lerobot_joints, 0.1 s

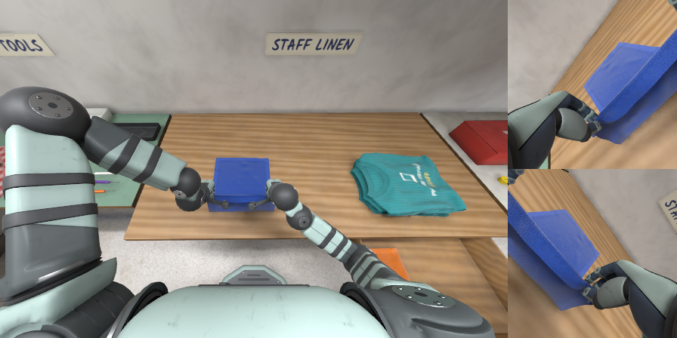R joints 21 21 130 129 -16 104 -144, 410 -62 930, -5 0 -100, 100 4 -5, 0, tips 17 38 102, 22 49 106, 3 47 105, -10 43 102. L joints 121 20 36 134 47 38 12, 409 154 928, -5 0 -100, -100 -3 5, 2, tips 12 -36 103, 13 -51 105, 3 -49 105, -11 -44 103. Torso joints 795. Base. Head 0 55. Camera 126 0 1518, 57 0 -82, 0 -100 0
{"right_j1.pos": 21.0, "right_j2.pos": 21.3, "right_j3.pos": 129.9, "right_j4.pos": 128.8, "right_j5.pos": -16.4, "right_j6.pos": 103.5, "right_j7.pos": -144.4, "right_grip.pos": 0, "right_thumb_x.pos": 16.7, "right_thumb_y.pos": 37.9, "right_thumb_z.pos": 102.2, "right_index_x.pos": 22.2, "right_index_y.pos": 49.2, "right_index_z.pos": 105.6, "right_middle_x.pos": 3.0, "right_middle_y.pos": 47.1, "right_middle_z.pos": 105.0, "right_ring_x.pos": -10.1, "right_ring_y.pos": 42.5, "right_ring_z.pos": 102.0, "left_j1.pos": 120.6, "left_j2.pos": 20.3, "left_j3.pos": 35.8, "left_j4.pos": 134.3, "left_j5.pos": 47.2, "left_j6.pos": 38.0, "left_j7.pos": 12.2, "left_grip.pos": 2, "left_thumb_x.pos": 12.3, "left_thumb_y.pos": -35.6, "left_thumb_z.pos": 102.8, "left_index_x.pos": 13.3, "left_index_y.pos": -51.0, "left_index_z.pos": 105.2, "left_middle_x.pos": 2.9, "left_middle_y.pos": -48.7, "left_middle_z.pos": 104.7, "left_ring_x.pos": -11.0, "left_ring_y.pos": -44.1, "left_ring_z.pos": 102.6, "t1.pos": 795.5, "forward.pos": 0.0, "left.pos": 0.0, "turn_left.pos": 0.0, "pan.pos": 0.0, "tilt.pos": 55.0}

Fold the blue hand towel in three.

{"right_j1.pos": 19.8, "right_j2.pos": 20.1, "right_j3.pos": 131.5, "right_j4.pos": 125.4, "right_j5.pos": -17.3, "right_j6.pos": 100.6, "right_j7.pos": -147.2, "right_grip.pos": 0, "right_thumb_x.pos": 16.8, "right_thumb_y.pos": 58.9, "right_thumb_z.pos": 90.1, "right_index_x.pos": 16.9, "right_index_y.pos": 32.4, "right_index_z.pos": 98.3, "right_middle_x.pos": 3.6, "right_middle_y.pos": 39.8, "right_middle_z.pos": 101.6, "right_ring_x.pos": -10.1, "right_ring_y.pos": 42.4, "right_ring_z.pos": 102.0, "left_j1.pos": 118.0, "left_j2.pos": 21.4, "left_j3.pos": 35.4, "left_j4.pos": 130.1, "left_j5.pos": 44.7, "left_j6.pos": 37.3, "left_j7.pos": 7.3, "left_grip.pos": 0, "left_thumb_x.pos": 16.3, "left_thumb_y.pos": -58.3, "left_thumb_z.pos": 90.9, "left_index_x.pos": 16.4, "left_index_y.pos": -32.9, "left_index_z.pos": 98.0, "left_middle_x.pos": 3.5, "left_middle_y.pos": -41.6, "left_middle_z.pos": 101.0, "left_ring_x.pos": -11.0, "left_ring_y.pos": -44.4, "left_ring_z.pos": 102.6, "t1.pos": 795.6, "forward.pos": 0.0, "left.pos": 0.0, "turn_left.pos": 0.0, "pan.pos": 0.0, "tilt.pos": 54.9}
